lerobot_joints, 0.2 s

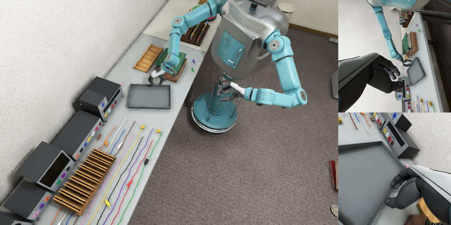R joints 69 21 -86 74 29 -73 88, 602 -152 51, 0 0 -100, 91 -41 0, 36, tips 15 21 124, 24 72 125, 7 72 125. L joints 27 61 -1 107 114 -73 -94, 467 292 302, 60 -33 -73, 25 94 -21, 15, tips 15 -32 125, 24 -62 125, 6 -62 126. Torso joints 325. Base. Camera 1080 674 1110, -33 -45 -83, -85 53 5
{"right_j1.pos": 69.5, "right_j2.pos": 21.4, "right_j3.pos": -85.6, "right_j4.pos": 73.8, "right_j5.pos": 29.1, "right_j6.pos": -73.3, "right_j7.pos": 88.0, "right_grip.pos": 37, "right_thumb_x.pos": 15.3, "right_thumb_y.pos": 21.4, "right_thumb_z.pos": 124.4, "right_index_x.pos": 23.8, "right_index_y.pos": 72.4, "right_index_z.pos": 125.5, "right_middle_x.pos": 6.7, "right_middle_y.pos": 72.1, "right_middle_z.pos": 124.9, "left_j1.pos": 26.9, "left_j2.pos": 60.5, "left_j3.pos": -1.2, "left_j4.pos": 106.7, "left_j5.pos": 114.0, "left_j6.pos": -73.2, "left_j7.pos": -93.7, "left_grip.pos": 16, "left_thumb_x.pos": 15.1, "left_thumb_y.pos": -31.6, "left_thumb_z.pos": 124.6, "left_index_x.pos": 23.9, "left_index_y.pos": -61.7, "left_index_z.pos": 125.5, "left_middle_x.pos": 6.1, "left_middle_y.pos": -62.1, "left_middle_z.pos": 125.6, "t1.pos": 325.5, "forward.pos": 0.0, "left.pos": 0.0, "turn_left.pos": 0.0}

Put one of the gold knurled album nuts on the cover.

{"right_j1.pos": 69.5, "right_j2.pos": 21.1, "right_j3.pos": -85.6, "right_j4.pos": 73.4, "right_j5.pos": 29.2, "right_j6.pos": -73.2, "right_j7.pos": 87.9, "right_grip.pos": 38, "right_thumb_x.pos": 15.5, "right_thumb_y.pos": 21.2, "right_thumb_z.pos": 124.4, "right_index_x.pos": 23.7, "right_index_y.pos": 72.4, "right_index_z.pos": 125.5, "right_middle_x.pos": 6.6, "right_middle_y.pos": 72.2, "right_middle_z.pos": 124.9, "left_j1.pos": 27.0, "left_j2.pos": 60.5, "left_j3.pos": -1.3, "left_j4.pos": 106.3, "left_j5.pos": 114.0, "left_j6.pos": -73.4, "left_j7.pos": -94.0, "left_grip.pos": 16, "left_thumb_x.pos": 14.8, "left_thumb_y.pos": -32.0, "left_thumb_z.pos": 125.1, "left_index_x.pos": 23.7, "left_index_y.pos": -61.8, "left_index_z.pos": 125.9, "left_middle_x.pos": 6.1, "left_middle_y.pos": -62.2, "left_middle_z.pos": 125.7, "t1.pos": 325.4, "forward.pos": 14.8, "left.pos": 14.4, "turn_left.pos": 0.0}
